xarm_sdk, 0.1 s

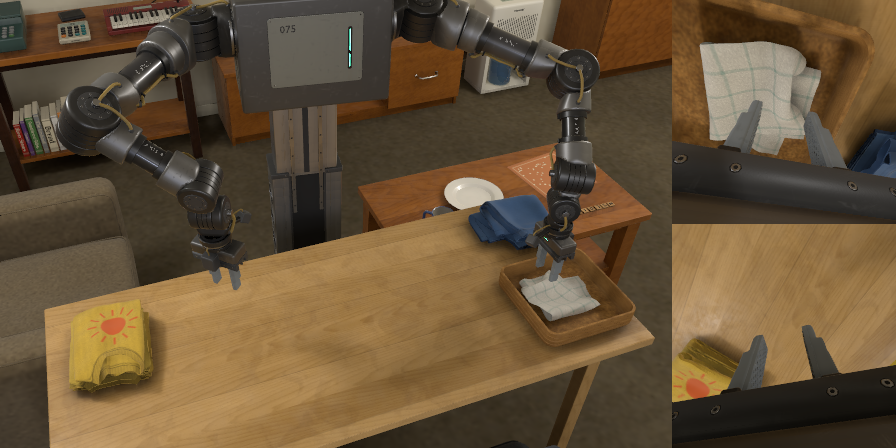R 426 -266 982, -5 7 -100, 61 80 2, 40. L 427 532 860, 3 0 -100, -99 -13 -3, 48. Base. Camera 1520 -247 2037, -75 16 -64, 21 98 0
right.set_servo_cartesian([426.1, -266.0, 982.2, 178.8, -4.7, 142.8])
right.set_gripper_position(311)
left.set_servo_cartesian([427.0, 531.9, 860.3, -178.0, -0.1, -82.3])
left.set_gripper_position(370)
base.move(0.0, 0.0, 0.0)

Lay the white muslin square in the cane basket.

right.set_servo_cartesian([426.0, -266.2, 982.1, 178.7, -4.7, 142.8])
left.set_servo_cartesian([424.6, 539.6, 861.1, -178.1, -0.3, -76.7])
left.set_gripper_position(393)
